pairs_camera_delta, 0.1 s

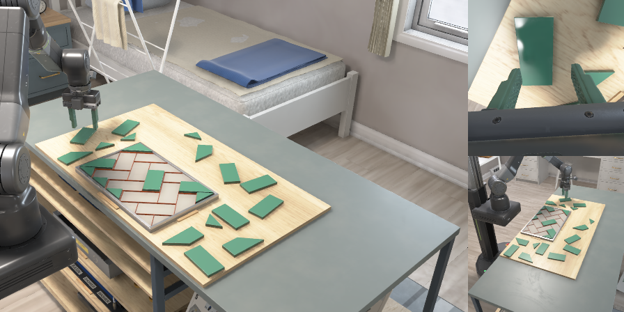R -494 -103 1874, -3 86 52, 99 9 -10, 62. Base. Camera 970, 3 -85 -52

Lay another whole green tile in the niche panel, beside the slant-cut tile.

position x=-8 y=-5 z=+22 rotation rx=+0.1 ry=+3.2 rz=+2.3 | base forward=+0 left=+0 turn_left=+0.0
